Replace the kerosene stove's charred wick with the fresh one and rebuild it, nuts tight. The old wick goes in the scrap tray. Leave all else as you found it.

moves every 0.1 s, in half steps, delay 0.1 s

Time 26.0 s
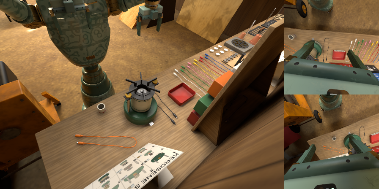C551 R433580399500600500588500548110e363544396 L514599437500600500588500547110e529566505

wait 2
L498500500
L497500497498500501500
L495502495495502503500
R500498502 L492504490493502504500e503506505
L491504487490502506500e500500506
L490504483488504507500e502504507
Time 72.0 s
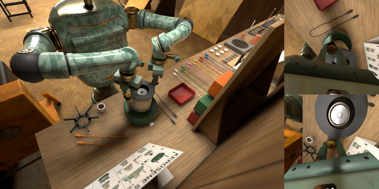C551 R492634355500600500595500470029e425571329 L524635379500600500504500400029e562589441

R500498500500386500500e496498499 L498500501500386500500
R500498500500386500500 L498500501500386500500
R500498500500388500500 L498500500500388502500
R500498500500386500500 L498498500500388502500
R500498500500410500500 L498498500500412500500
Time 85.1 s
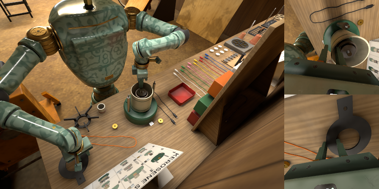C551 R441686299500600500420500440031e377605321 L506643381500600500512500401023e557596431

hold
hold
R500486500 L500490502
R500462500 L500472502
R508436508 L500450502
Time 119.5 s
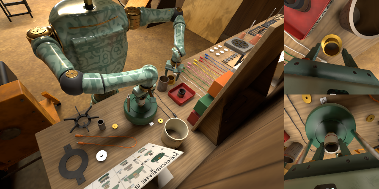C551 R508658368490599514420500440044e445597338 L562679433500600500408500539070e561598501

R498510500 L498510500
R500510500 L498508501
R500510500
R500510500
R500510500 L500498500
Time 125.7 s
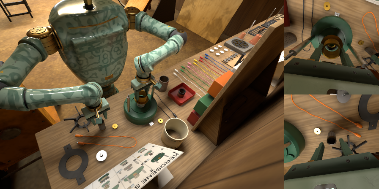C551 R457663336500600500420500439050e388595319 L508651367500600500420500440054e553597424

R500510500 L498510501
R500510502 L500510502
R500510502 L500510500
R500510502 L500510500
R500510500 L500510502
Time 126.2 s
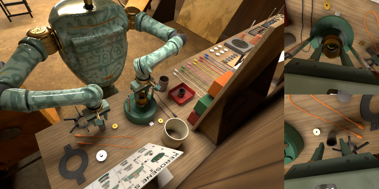C551 R457666336500600500420500439050e388597319 L508654367501600500420500440054e553598424

R500510500 L500510502
R500510500 L500510502
R500510502 L500510500
R500510502 L500510500
R500510502 L498512501
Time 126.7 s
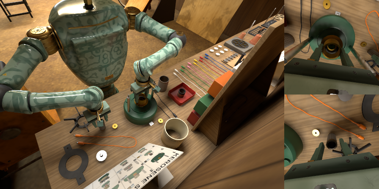C551 R457669336500600500420500439050e388598319 L508657367501600500420501440054e553600424

R498506500 L498512501
R498502500 L500510502
L500508500
L500510500
L500510500
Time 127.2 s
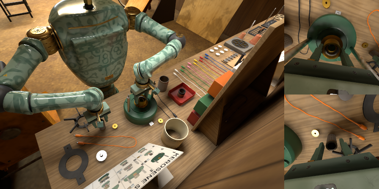C551 R457670336500600500420500439050e388599319 L508660367501600500420501440054e552602424

L500510502
L500510502
L500510502
L500510500
L500510500
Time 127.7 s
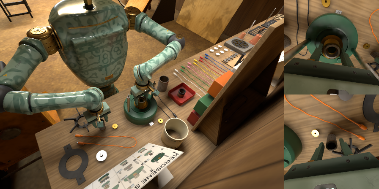C551 R457670336500600500420500439050e388599319 L508663367501600500420500440054e552603424

L498508501
R500500502
L500498500
R500498500
R500498500
hold
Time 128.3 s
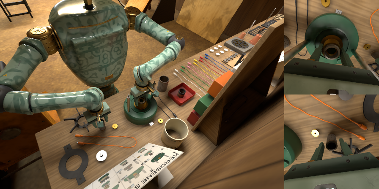C551 R457670336500600500420500439050e388599319 L508664367501600500420501440054e552604424

hold
hold
R500502502
R500506502
hold
hold
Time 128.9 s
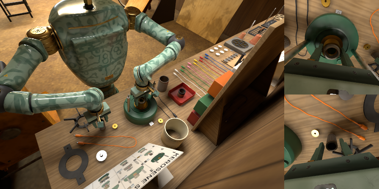C551 R457671336500600500420500439050e388600319 L508664367501600500420501440054e552604424

R498498501500502500476 L500500502500500500516
hold
hold
R500500500
R502496500 L500494502
R502472500498500500490 L498474501
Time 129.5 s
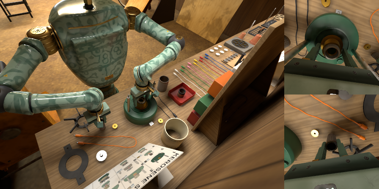C551 R457671336500600500420500440033e388600319 L508665367501600500420501440070e552604424

R503446503 L498448500
R512422509 L498422501
R524408518502500500500 L500404502
R537404526 L501398502
R547406528 L505396505500500502512
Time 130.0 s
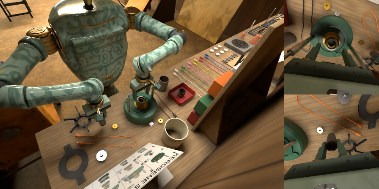C551 R460656337500600500420500440032e390592319 L507649367501600500420500440070e553595424

R548410531 L514404520
R547410533 L526414535
R547410533 L542438556
R550408531 L554460571
R552410532 L560484581
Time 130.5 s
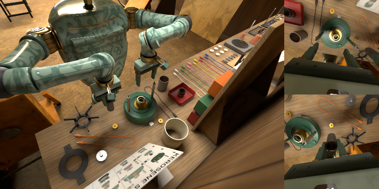C551 R472632345500600500420500440032e404579321 L513626374500600499420499440082e557581432

R553416534 L562500582
R562432540 L562520582
R575454548 L559536577
R582486552 L553556567
R582516552 L547570559
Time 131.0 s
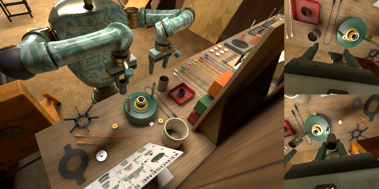C551 R488613355499600500420499440032e421567329 L529627395500600499420499440082e566583457

R569552544 L542576554502500500500
R555578535 L540578553
R541592527 L537578551
R532594520 L534576546
R519582513 L526566535
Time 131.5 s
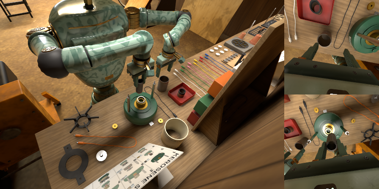C551 R504624365499600500420499440032e439575336 L540645408499600500420499440082e567593477

R507562504 L515550522
R500534500 L506528510
R498512500
hold
hold
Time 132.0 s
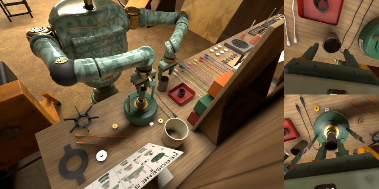C551 R508640368500600500420500440032e442583337 L545659414499600500420499440082e567597484

hold
R498500501 L498500500
R497502503 L499506498
R497504503 L500510498500500498500
R498508501 L500510498
R498510501 L500510500
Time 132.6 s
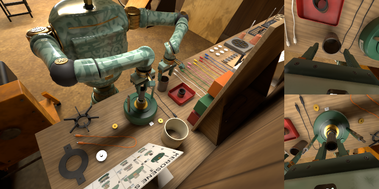C551 R508641368500600500420500440032e442584337 L545660414500600500420500440082e567598483

R500510502 L500510500
R500508500 L500510502
R500510500 L500510500
R498510500 L498510500
R498510500 L498510500
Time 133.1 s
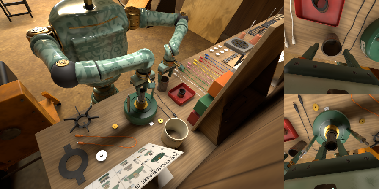C551 R508644368500600500420500440032e442585336 L545663414500600500420500440082e567599483

R500508500 L500510502
R500498500 L500500500
L500494500
hold
R498500501
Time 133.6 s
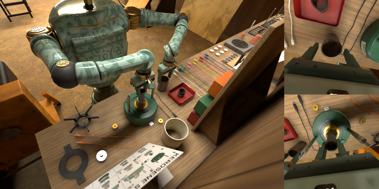C551 R508644368500600500420500440032e442586336 L545664414500600500420500440082e567599483

hold
hold
hold
hold
R500500500
R502502500
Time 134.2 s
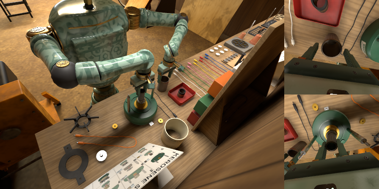C551 R507644368500600500420500440032e442586336 L545664414500600500420500440082e567599483

hold
R500502502
R499502504
R497504503
R495504503
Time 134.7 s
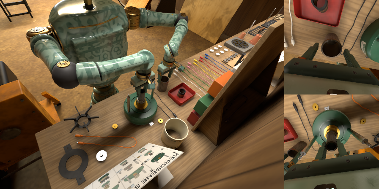C551 R508645368500600500420500440032e443586337 L545664414500600500420500440082e567599483

R494504499
R495502497500498500500
hold
R499502498
R502500499
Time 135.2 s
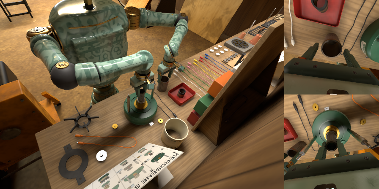C551 R507645368501600500420501439032e442586336 L545664414500600500420500440082e567599483

R504500501
R503500503
R501502504
R499502506
R497502505
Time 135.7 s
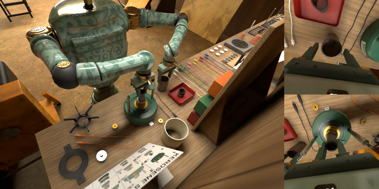C551 R508646368500600500420500440032e443587336 L545664414500600500420500440082e567599483

R495502505
R493502502
R494502500
R497502497
hold
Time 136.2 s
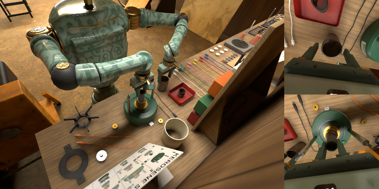C551 R507647368501600499420501439032e442587336 L545664414500600500420500440082e567599483

R500500500
R500500502
hold
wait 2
R498502501
R498504501500502502500
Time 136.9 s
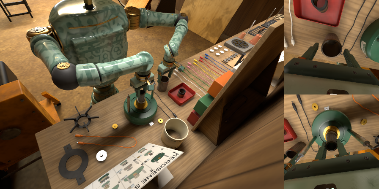C551 R508647368501600500420500439032e442587336 L545664414500600500420500440082e567599483

R498506500
hold
R498506501
R498498500
hold
hold
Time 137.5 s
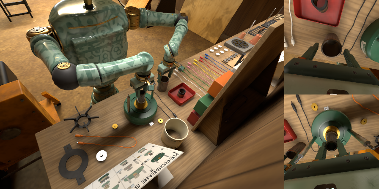C551 R508647368500600500420500440032e442588336 L545664414500600500420500440082e567599483

R498500501
hold
hold
L498514501
L498528501
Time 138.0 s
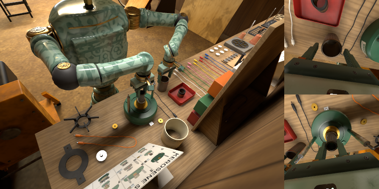C551 R508647368500600500420500440032e442588336 L545664414500600500420500440082e567599483

L498522501
hold
hold
R498500501500500500518 L500498500500500500476
hold
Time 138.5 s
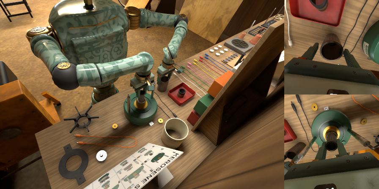C551 R508647368500600500420500440032e442588336 L545668414500600500420500440082e567601482

hold
R500498500
R500494500 L498494500
R500472500 L498472500
R498446500 L496446499500500500490
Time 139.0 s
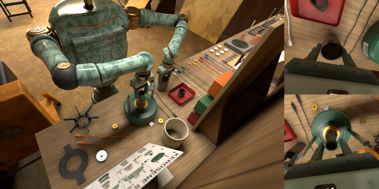C551 R507647368500600500420500440050e442587336 L545667414500600500420500440065e567601482

R495420495 L490422491
R487410484500504500480 L484408482
R470432455502510500500 L474402471500500500500
R452464428502516500500 L468404463
R443498415500518500500 L465408458
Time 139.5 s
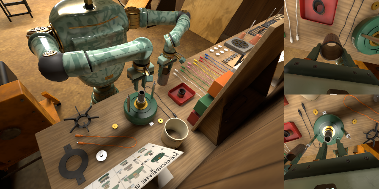C551 R505629364500600500418500443030e438576335 L542648411500600500420500440065e567594478

R443520415500518500500 L468408457
R448542421500518502500 L467406459
R453556426500516502500 L467408461
R452564430500514500500 L465412458
R452564430500516500500 L462416453
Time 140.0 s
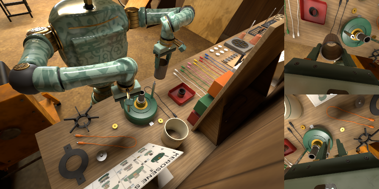C551 R490638340500600501409500458030e420580325 L532621398500600500420500440065e566582463

R452564430500516502500 L455432443
R454564431500516502500 L445450431
R454564429498516500500 L440472421
R452564428498516500500 L436492418
R452564430500514500500 L437514422
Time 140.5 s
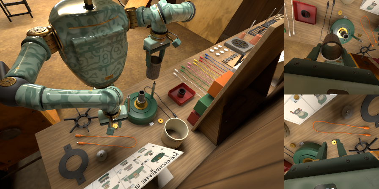C551 R477655321500600501404500472030e406590320 L519607381500600501420501440065e558570442

R453564432500514500500 L442534428
R455562433498514500500 L461564449
R457558433498514500500 L480588472
R462550445498514500500 L494602490
R473536460498510500500 L498600500
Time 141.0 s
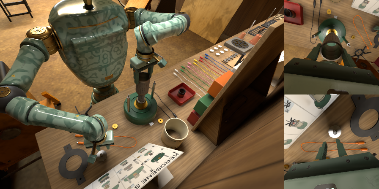C551 R465672303500600501401500484030e397599319 L508622367500600500420501440065e551577424

R485518480 L500584502
R495504495 L500560502
R500498500500500500500 L501532502
hold
L500500502
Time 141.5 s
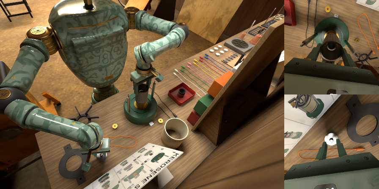C551 R462675299500600500401500488030e395602319 L508639367500600500420500440065e552589424

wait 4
R501498502 L500498502
hold
hold
R500498502
hold
hold
R500504502 L500500502
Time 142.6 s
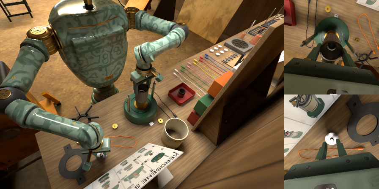C551 R463675299500600500401500488030e395602319 L508639367500600500420500440065e553589424

R500508502 L500504502
R500510502 L500506500
R498510501 L500508500
R498510501 L498510501
R500510500 L498510501
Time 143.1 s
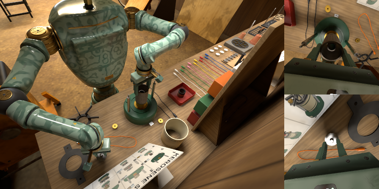C551 R463677300500600501401500488030e395603319 L508640367500600500420500440065e553590424

R500510500 L500510500
R500510502 L500510500
R500510502 L500510502
R500510502 L500510502
L500510502
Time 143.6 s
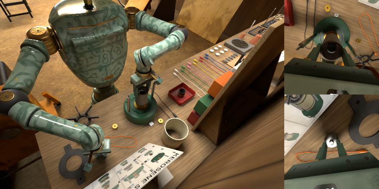C551 R463680300500600501401500488030e396605319 L508643367500600500420500440065e553592424

L500510500
L500510500
L500510502
L500510502
L500510500
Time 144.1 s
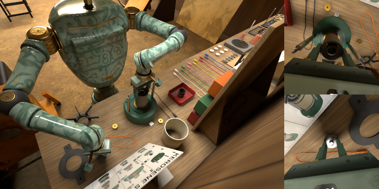C551 R463681300500600500401500488030e396605319 L508646367500600500420500440065e553593424

L500510500
L498510501
L500510502
L500510502
hold
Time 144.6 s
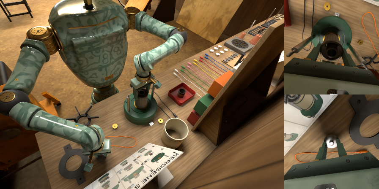C551 R463681300500600500401500488030e396605319 L508650367500600500420500440065e553595424

L500498500
hold
hold
hold
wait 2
R500502500 L500500502
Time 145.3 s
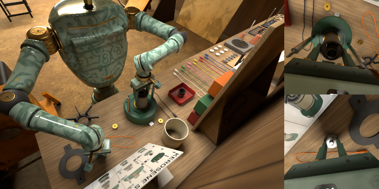C551 R463681300500600500401500488030e396605319 L508649367500600500420500440065e553595424

R500506500498500500500
hold
R500500500500500500477 L500500502500500500517
hold
hold
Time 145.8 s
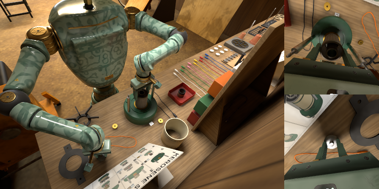C551 R463682300500600500401500488030e396606319 L508650367500600500420500440068e553595424

hold
R500494502 L498494501
R500472502 L498470501
R503446505 L500442500
R513424522500496500500 L505418497500496500500
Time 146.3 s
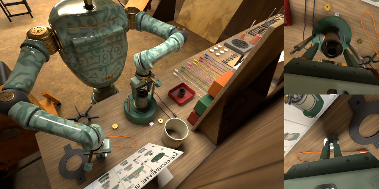C551 R463678300500600500401500488013e396605319 L508646367500600500420500440082e553594424

R525414539500492500500 L515414491500488502500
R536416554500488500500 L542454471500468502500
R544426565502486500500 L570506452500450500460
R547428568501484502500 L583538442500440500460
R546428569501484502500 L585544441500438500460
